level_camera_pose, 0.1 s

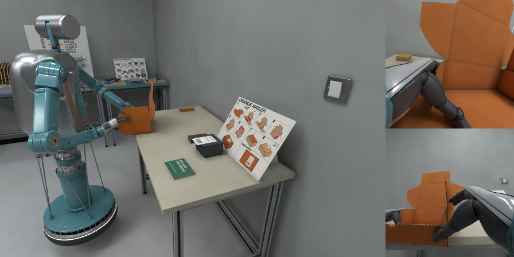R -430 503 1229, 40 36 84, 74 -67 -6, 92, tips 15 -7 125, 21 99 126, 4 102 126. L -334 558 1463, 46 48 -75, -89 31 -35, 96, tips 15 37 105, 22 -89 126, 3 -73 127. Base. Camera 1366, 0 40 92, 100 -1 0
R393626557540536584574433494092t500500500i500500500m500500500 L417639616546548425411531465096t500500500i500500500m500500500 B500500500

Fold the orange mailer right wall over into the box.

R396624558534540585580440497096t501497499i501508498m500502500 L416641616546548425412533467088t487498500i500502500m501509498
